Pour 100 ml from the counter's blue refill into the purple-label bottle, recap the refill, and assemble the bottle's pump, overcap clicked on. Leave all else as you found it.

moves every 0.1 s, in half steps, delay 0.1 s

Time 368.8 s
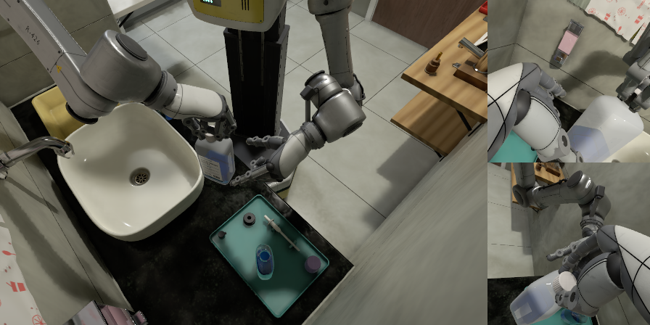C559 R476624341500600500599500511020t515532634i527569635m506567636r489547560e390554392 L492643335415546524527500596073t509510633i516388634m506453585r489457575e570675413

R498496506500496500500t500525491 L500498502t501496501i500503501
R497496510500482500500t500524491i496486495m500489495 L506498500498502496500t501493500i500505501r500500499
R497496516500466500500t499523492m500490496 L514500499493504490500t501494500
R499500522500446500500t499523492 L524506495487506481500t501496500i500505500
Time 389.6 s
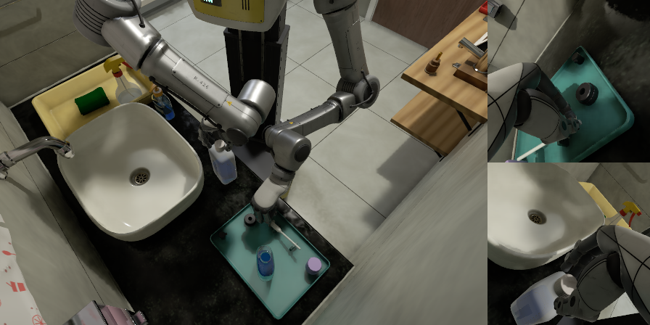C559 R473674368500600500408500539038t514524634i526577635m507578636r489544571e431577380 L506708327511596474573510568000t518455634i518440635m506453580r489457571e580673418

L500510504i500505500
L500510504t501488496i502511496m500500498r500500498
L500510502t501491497i501507497m500500496r500500497
L498512502t501491497i501507497r500500497
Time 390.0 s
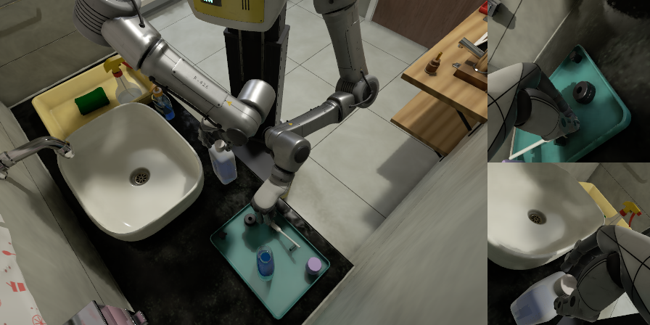C559 R473673368500600500408500539038t514524634i526577635m507578636r489544571e431577380 L506710327511596474573510568000t518454634i518443636m506453579r489457571e580673419

L498514502t501491498r500499498
L500516502t501492498
L500522502t501492498
L500524502
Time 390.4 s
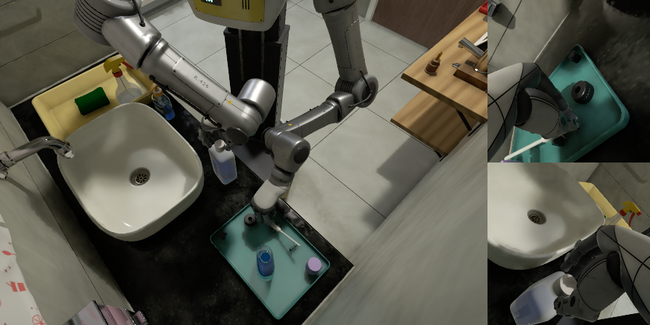C559 R473673368500600500408500539038t514524634i526577635m507578636r489544571e431578380 L506711327511596473573511568000t518453635i518443635m506453577r489456568e579673419

L502526502
hold
L502524500
hold
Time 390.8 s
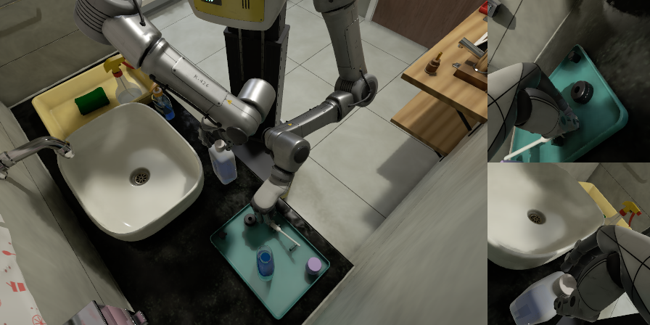C559 R473673368500600500408500539038t514524634i526577635m507578636r489544571e431578380 L506711327511596473573511567000t518453635i518443635m506453577r489456568e579673419

Lt501494498i501505498
L502520500t500498499i500502499
L502514500t500501500i500499500
L500506502
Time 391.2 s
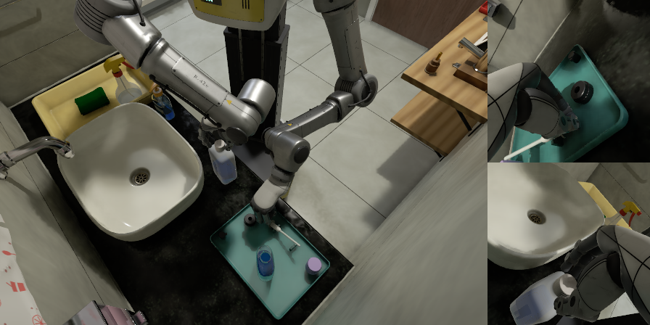C559 R473673368500600500408500539038t514524634i526577635m507578636r489544571e431578380 L506711327511596473573511568000t518454635i518443635m506453577r489456568e579673419

L500500502t500501500i500499500
L502500500t500501500i500499500
L504500498t499503500i499496500
L506500496t499510500i499492500m500500501r500500501
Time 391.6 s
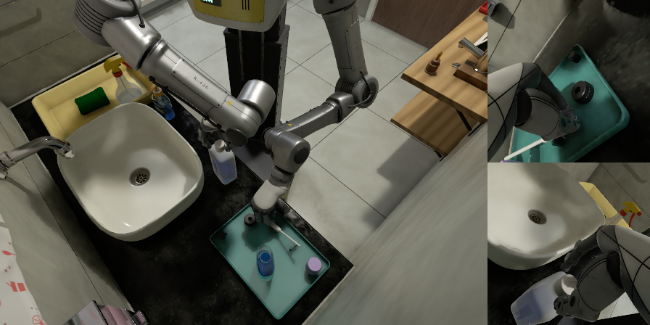C559 R473674368500600500408500539038t514524634i526577635m507578636r489544571e431578380 L506711327511596474573510568000t518455635i518441635m506453577r489456568e580673419

L508500492t498512499i498489500m500500502r500501502
L508500492t499510499i499490500m500500502r500501502
L506498494t499503500i499496501m500500502r500500502
Lt500499500i500502500r500500501
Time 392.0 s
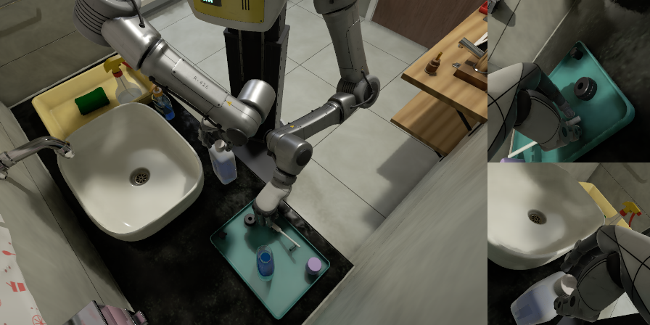C559 R473674368500600500408500539038t514524634i526577635m507578636r489544571e431577380 L508711325511596474573510568008t516466634i516431635m506453579r489457570e581672418

Li500504500m500500501r500500501
L500498502t500498500
Li500502500
hold
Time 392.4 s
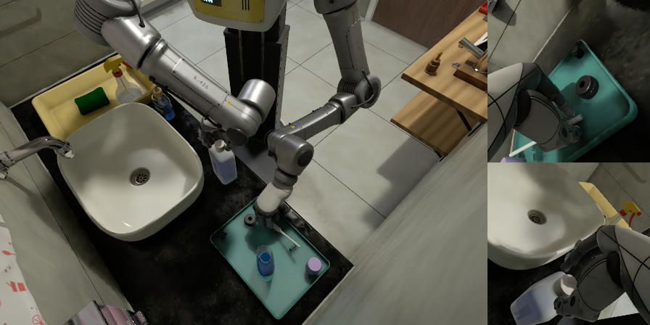C559 R473673368500600500408500539038t514524634i526577635m507578636r489544571e431577380 L508711325511596474573510568005t516465634i517434635m507453580r489457571e581672418

L498498500t501496500i501504500
Lt501495500i501505500
hold
L498500502t501496500i500505500
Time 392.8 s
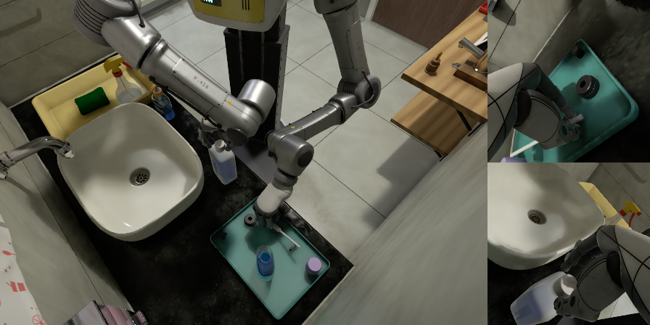C559 R473674368500600500408500539038t514524634i526577635m507578636r489544571e431577380 L508711325511596474573510568000t517461634i517437636m507453580r489457571e581672417

Lt500498500i499500500
Lt500496498i500504498
Lt501492497i502508497m500500497r500500497
Lt501492497i502509497
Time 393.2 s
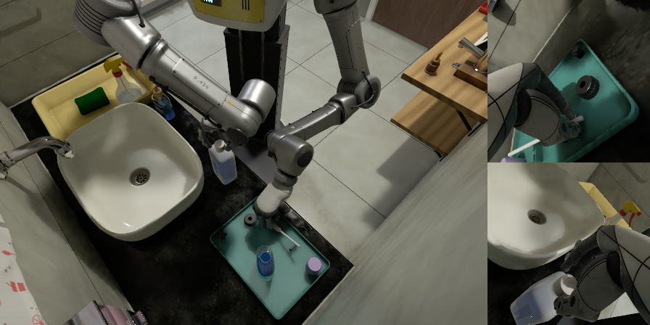C559 R473674368500600500408500539038t514524634i526577635m507578636r489544571e431577380 L508711325511596474573510568000t517460634i517439635m507453580r489457571e581672417

Lt500492498m500500496r500500497
Lt501493498m500500497r500500497
Lt500492498m500500497r500500497
Lt500493498m500500497r500500497
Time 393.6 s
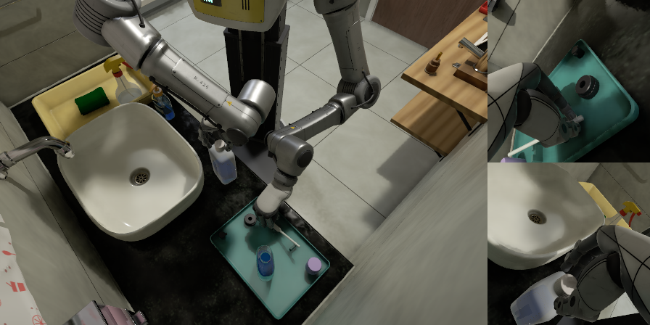C559 R473674368500600500408500539038t514524634i526577635m507578636r489544571e431577380 L508711325511596474573510568000t517459634i518439635m507453575r489457567e581672417

L498496502t500493498m500500497r500499497
L498492502
L498490502t501492497m500500497r500499497
L500490502
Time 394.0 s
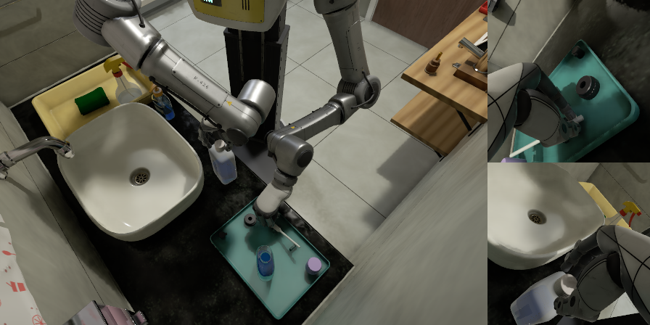C559 R473674368500600500408500539038t514524634i526577635m507578636r489544571e431577380 L508711325511596474573510568000t517459634i518440635m507452573r489456564e581672417

L500490502t501492498m500500497r500499498
L500490502
L500490502t500493498m500499498r500499499
L500490500
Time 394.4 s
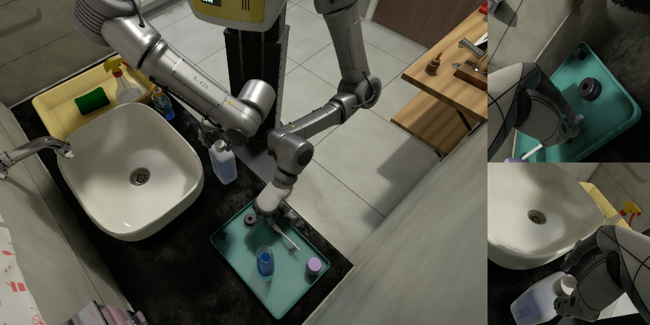C559 R473674368500600500408500539038t514524634i526577635m507578636r489544571e431577380 L508709325511596474573510568000t517459634i518440635m507452569r489455561e581672417

L500490500
L500490502
L498490502t501492498m500500499r500499499
L498492502t500495498
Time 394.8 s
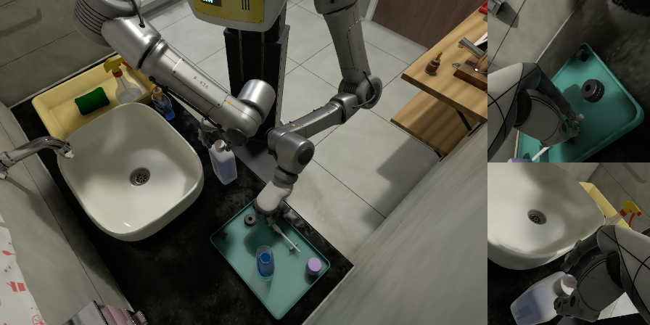C559 R473674368500600500408500539038t514524634i526577635m507578636r489544571e431577380 L508707325511596474573510568000t518456633i519444634m507451568r489454561e581671416

L500494502t500495499
Lt500502501i499496501m500502513r500503511
Lt500499501i499500501
Lt500498501i499501501
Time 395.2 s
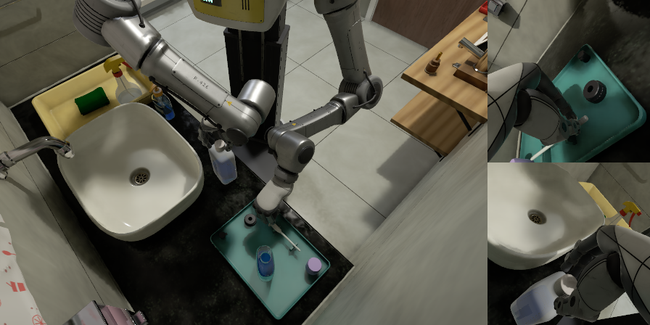C559 R473674368500600500408500539038t514524634i526577635m507578636r489544571e431577380 L508707325511596474573510568000t517457634i518442635m507454574r489456565e582671416

Lr500500503
Lt500498500m500499500
Lt501495498i501505498m500500498r500500499
Lt501496498i501504498m500500498
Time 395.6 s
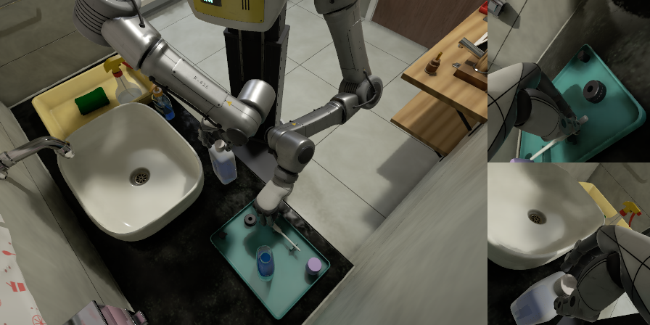C559 R473674368500600500408500539038t514524634i526577635m507578636r489544571e431577380 L508707325511596474573510568000t517456635i518442636m507453580r489456571e582671416

Lt500502499i500499499m500500499r500500499
Lt499507500i499493500m500500501r500500501
Lt499508500i499492500
Li499494501
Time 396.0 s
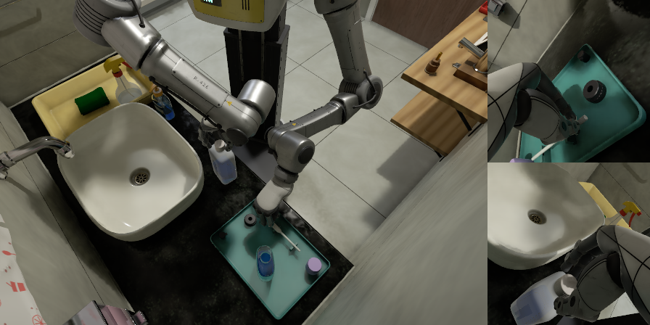C559 R473674368500600500408500539038t514524634i526577635m507578636r489544571e431577380 L508707325511596474573510568000t517459634i517439635m507453579r489456570e582671416

Lt499504500
hold
hold
hold
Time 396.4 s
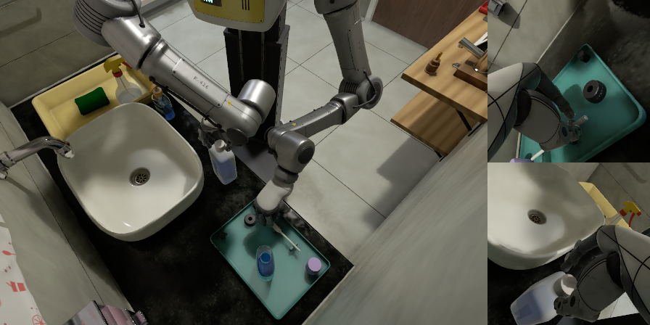C559 R473674368500600500408500539038t514524634i526577635m507578636r489544571e431577380 L508707325511596474573510568004t516464634i517435636m507453580r489456571e582671416

hold
hold
L498502502
L498506504
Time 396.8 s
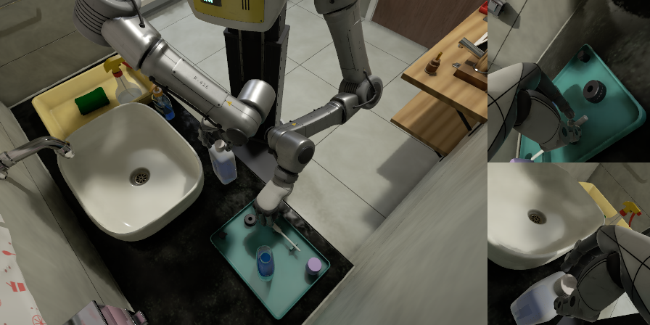C559 R473674368500600500408500539038t514524634i526577635m507578636r489544571e431577380 L508707325511596474573510568004t516464634i517435636m507453580r489456571e582671416

L498508504
L498510504
L498510504
L498506504
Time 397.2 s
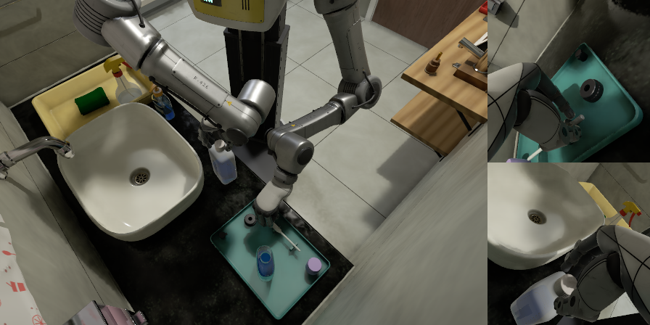C559 R473674368500600500408500539038t514524634i526577635m507578636r489544571e431577380 L508709325511596474573510568004t516464634i517435636m507453580r489456571e581672417

hold
hold
Li500501500
Lt501497500i501505500
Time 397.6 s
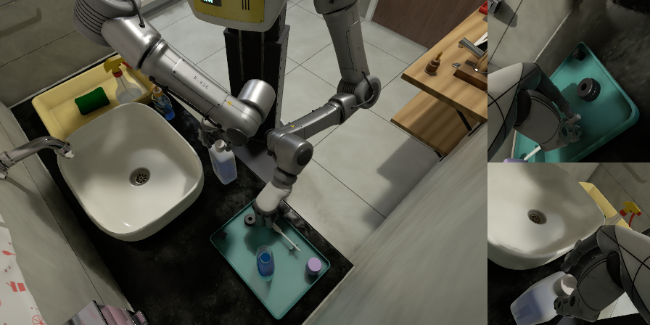C559 R473674368500600500408500539038t514524634i526577635m507578636r489544571e431577380 L508710325511596474573510568004t516464634i517435636m507453580r489456571e581672417

Lt501495500i501506500
L500496502i501506500
Lt501496500
Lt500499500i500504499
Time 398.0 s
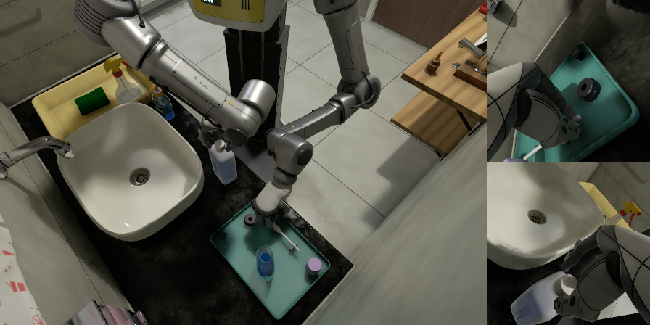C559 R473674368500600500408500539038t514524634i526577635m507578636r489544571e431577380 L508710325511596474573510568000t517461634i518439637m507453580r489456571e581672417

Lt500495498i501509497m500500498r500500499
Lt501492497i502511496m500500496r500500497
Lt501492497i502510496
Lt501491498i502510497m500500497r500500497
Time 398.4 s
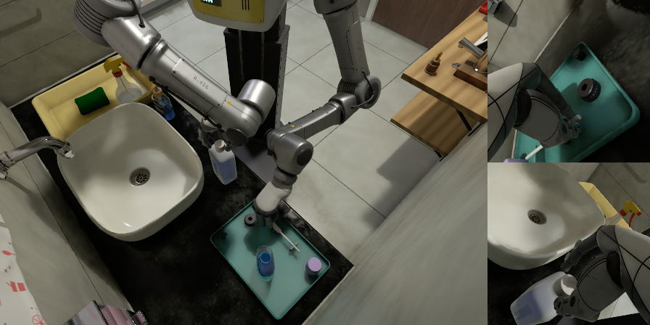C559 R473674368500600500408500539038t514524634i526577635m507578636r489544571e431577380 L508710325511596474573510568000t517460634i518441636m507453577r489456569e581672417

Lt501491498i501510497m500500497r500500497
Lt501492498m500500497r500500497
Lt501492497i501511496m500500497r500500497
Lt501492497m500500497r500499497
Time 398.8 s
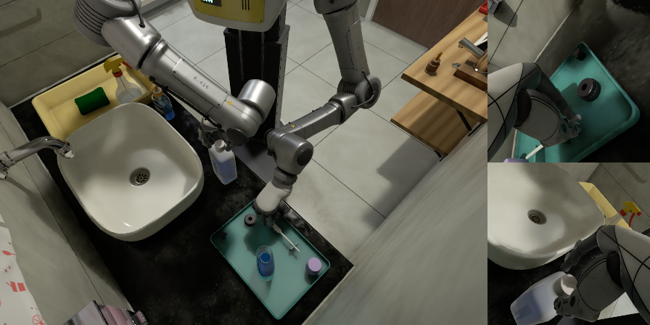C559 R473674368500600500408500539038t514524634i526577635m507578636r489544571e431577380 L508710325511596474573510568000t517460634i518440636m507453574r489456566e581672417

hold
Lt501491498m500500497r500499497
hold
hold
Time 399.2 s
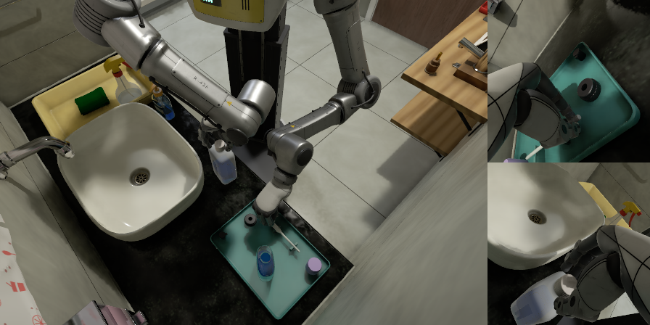C559 R473674368500600500408500539038t514524634i526577635m507578636r489544571e431577380 L508710325511596474573510568000t517460634i517441636m507453570r489455562e581672417

L500494502t501491497m500499498r500499499
L500492502
L498492502
L498492502
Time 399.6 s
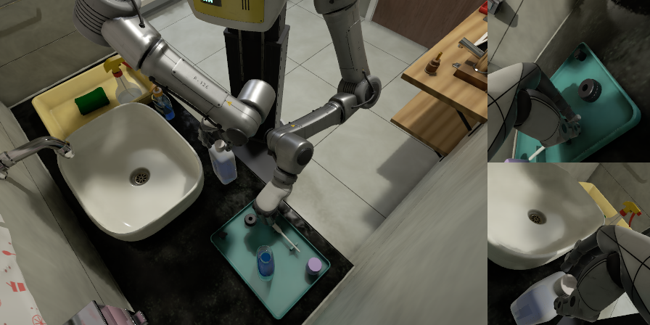C559 R473674368500600500408500539038t514524634i526577635m507578636r489544571e431577380 L508709325511596474573510568000t517460634i517441636m507452568r489454561e581672417

L498490502
L500488502
L500488502
L500490502
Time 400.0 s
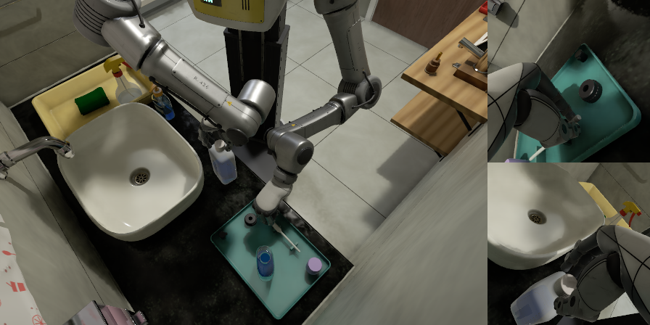C559 R473674368500600500408500539038t514524634i526577635m507578636r489544571e431577380 L508708325511596474573510568000t517461634i517441636m507452568r489454561e581672417

L498490504
L498490504t501491497i502510497r500499499
hold
Lt501491498
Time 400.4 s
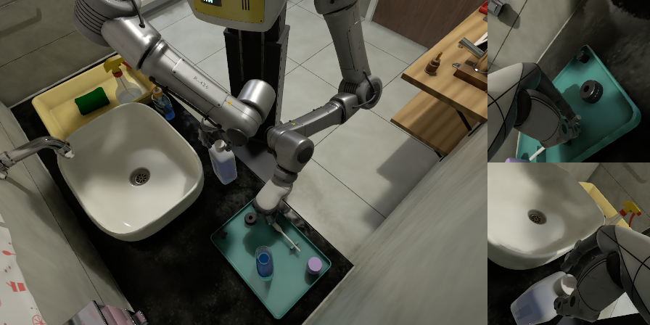C559 R473674368500600500408500539038t514524634i526577635m507578636r489544571e431577380 L508706325511596474573510568000t517460634i518441636m507452568r489453560e581671416

Lt500491497
Rm500499499 Lt500491497
R500486504t501503500i500497500m500495499 L500498502t501491497
R500466502t501504500i500496500m500494500 L500500502
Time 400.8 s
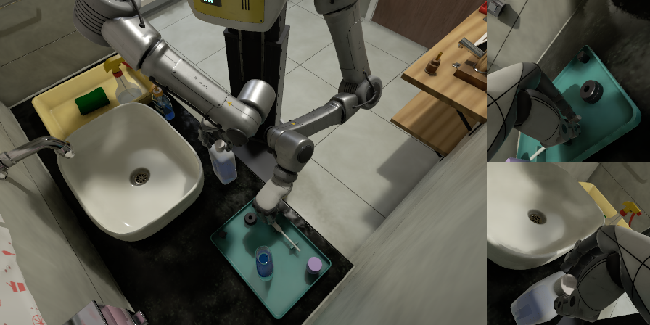C559 R473674368500600500408500539038t514524634i526577635m507577636r489544571e431577380 L508706325511596474573510568000t517460634i518441636m507452568r489453560e581671416

R498448502500492500500t501504500i500496500 L500502502
R498438500500482500500t501504500i500496500m500496500 L500508504
R500438494500474500500t501504500i500496500m500495500 L498508504
R505446488500466500500i500496500m500495500 L498508502
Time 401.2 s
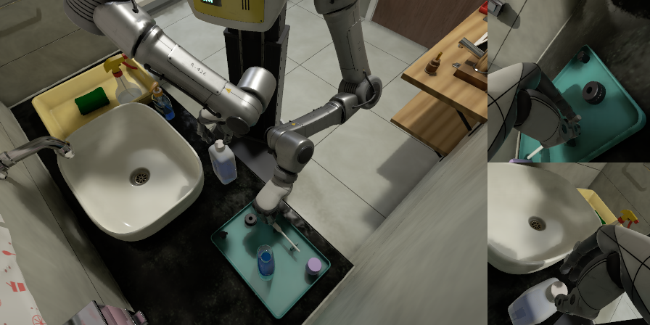C559 R473662367500600500405500531027t515529634i526572635m507570635r489544571e430567381 L508708325511596474573510568000t517460634i518441636m507452568r489453560e581672417

R505458480500462500500t501504500i500496500m500495500 L500504502
R507468472500462502500i500496500m500495500 L500502502
R510480464500462502500t501503500i500496500m500495500
R512492461500460500500t501503500i500496500m500495500
